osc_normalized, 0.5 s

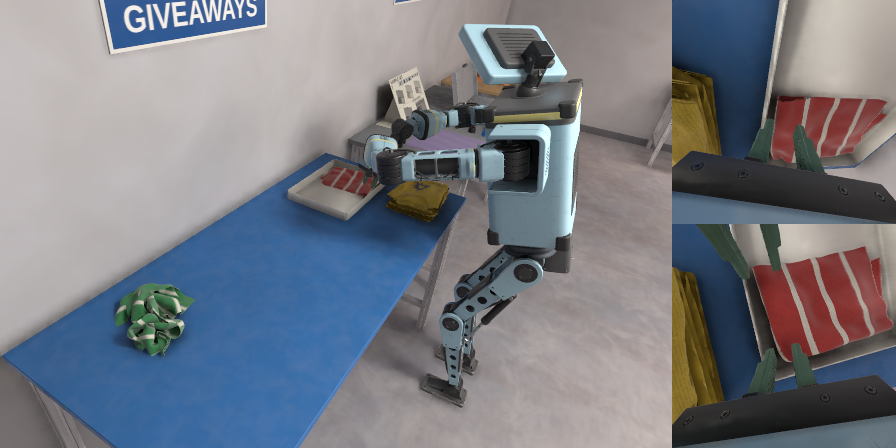R 554 -104 864, 22 28 -93, 97 -1 23, 23. L 549 12 867, 21 -27 -94, 98 0 22, 28. Base. Camera -45 1469 1694, 37 -74 -56, -87 -49 8

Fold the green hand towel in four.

[-0.036, -0.007, 0.055, -0.010, 0.025, -0.001, 0.59, -0.036, 0.007, 0.041, 0.003, 0.016, 0.000, 0.49, 0.000, 0.000, 0.000]
